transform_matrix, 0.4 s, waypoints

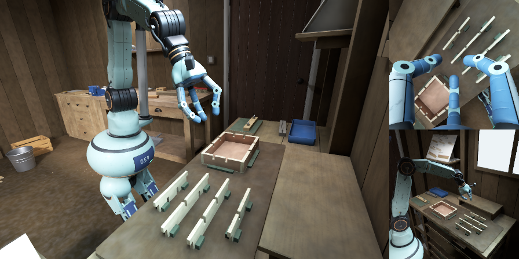R 498 -202 300, 44 -12 -89, -89 -16 -42, 39, tips 0 -31 147, 23 13 147, -23 13 147. Base. Camera 709 -653 451, -44 82 -36, 89 46 -5
matrix: 0.087 -0.892 0.444 0.498 -0.980 -0.157 -0.123 -0.202 0.179 -0.424 -0.888 0.300; gripper: 0.039; thumb: 0.000 -0.031 0.147; index: 0.023 0.013 0.147; middle: -0.023 0.013 0.147
base: 0.000 0.000 0.000

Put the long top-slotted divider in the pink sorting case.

matrix: -0.026 -0.981 0.193 0.517 -0.996 0.009 -0.089 -0.243 0.086 -0.195 -0.977 0.198; gripper: 0.009; thumb: 0.000 -0.015 0.141; index: 0.004 0.003 0.138; middle: -0.004 0.003 0.138
